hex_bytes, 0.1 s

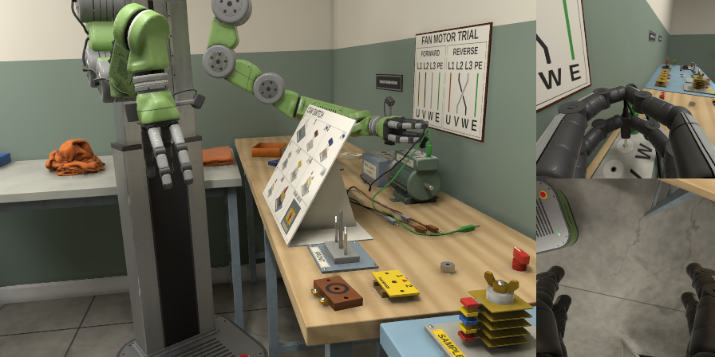R -191 186 812, 9 100 -3, 42 -7 -90, 126, tips 18 -74 147, 18 74 147, -18 74 147, -18 -74 147. L 405 192 1217, 49 0 -87, -87 2 -49, 0, tips 18 3 146, 18 -6 146, -18 -10 146, -18 11 146. Base. Camera 381, -1 24 97, 100 4 0

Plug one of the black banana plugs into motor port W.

8008008008008008000008008008008008008008008008008008008007E08017FD800800800FFF800800800800800800800800800800800800800800800
